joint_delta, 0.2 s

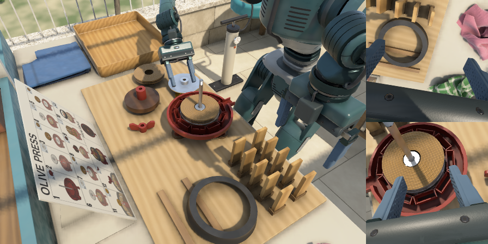R joints 83 60 -100 119 -76 33 -35, 412 -89 164, 14 73 -66, 98 -18 1, 60. L joints -20 127 20 108 122 -77 27, 403 356 305, 0 0 -100, 0 100 0, 110. Torso joints 422. Base. Camera 768 524 694, -35 -61 -71, -86 51 -1

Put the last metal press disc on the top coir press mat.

R458593508532543509397500 B500500500
